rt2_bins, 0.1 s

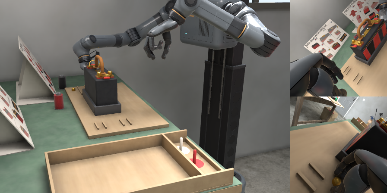R 603 -243 33, 0 -1 -100, 9 100 0, 26, tips 17 25 124, 25 68 125, 6 68 125, -13 40 67. L 599 267 288, -1 1 -100, -82 57 1, 22, tips 17 -27 124, 25 -66 125, 6 -66 125, -13 -41 66. Base. Camera 1334 1163 519, -57 -76 -32, -80 60 1

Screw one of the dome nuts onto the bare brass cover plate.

0 128 128 128 128 128 128 196 128 131 128 128 126 128 128 126 128 128 128 128 128 128 128 128 128 128 195 128 128 128 128 128 128 128 128 128 128 128 128 128 128 128
